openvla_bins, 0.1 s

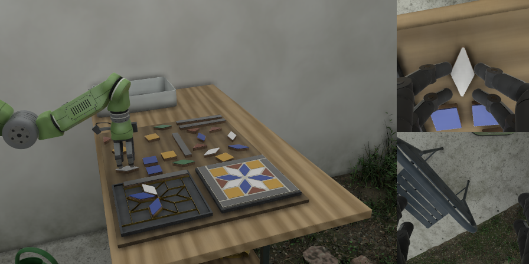R -461 291 609, 5 91 41, 35 -40 85, 126, tips 18 -74 147, 18 74 147, -18 74 147, -18 -74 147. L -239 97 1226, 4 91 41, -12 -40 91, 25, tips 18 20 146, 18 -21 146, -18 -21 146, -18 20 147. Base. Camera 630, -5 -91 -41

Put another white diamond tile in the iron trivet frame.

128 128 128 128 128 128 255 128 128 128 128 128 128 128 128 128 128 128 128 128 130 129 128 128 128 50 128 128 128 128 128 128 128 128 128 128 128 128 128 128 128
